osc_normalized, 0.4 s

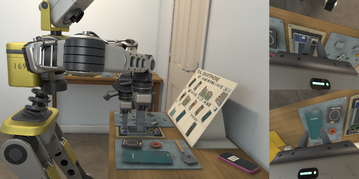R 374 -217 126, 0 0 -100, -6 100 0, 40. L 327 42 25, 0 0 -100, -5 100 0, 21. Base. Camera 308 -992 423, 5 97 -22, 100 -4 5

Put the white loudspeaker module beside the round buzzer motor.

[0.000, 0.000, 0.000, 0.000, 0.000, 0.000, 0.28, 0.000, 0.001, 0.000, -0.012, 0.005, 0.000, 0.54, 0.000, 0.000, 0.000]
